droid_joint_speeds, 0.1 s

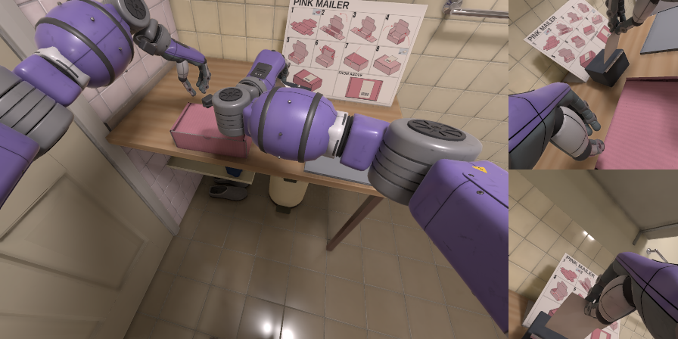R joints 99 3 -88 76 -16 -94 94, 684 21 1004, 72 -28 -63, 59 -23 77, 0, tips 15 41 124, 21 51 125, 4 52 125, -12 48 120. L joints 102 32 -56 46 87 -70 -41, 686 234 951, -1 0 -100, -68 73 0, 14, tips 15 -32 124, 21 -61 125, 4 -62 125, -13 -62 122. Torso joints 414. Base. Head 7 53. Camera 166 9 1287, 60 7 -79, 12 -99 0

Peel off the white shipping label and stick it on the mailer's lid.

[-0.07, -0.32, -0.23, 0.03, -0.24, -0.08, 0.07, 1.00, 0.000, 0.000, 0.000, 0.000, 0.000, 0.000, 0.000, 0.000, 0.000, 0.000, 0.000, 0.000, 0.01, -0.01, -0.01, 0.00, -0.01, 0.00, 0.01, 0.85, 0.000, 0.000, 0.000, 0.000, 0.000, 0.000, 0.000, 0.000, 0.000, 0.000, 0.000, 0.000, -0.002, 0.000, 0.000, 0.00, 0.00, 0.00]
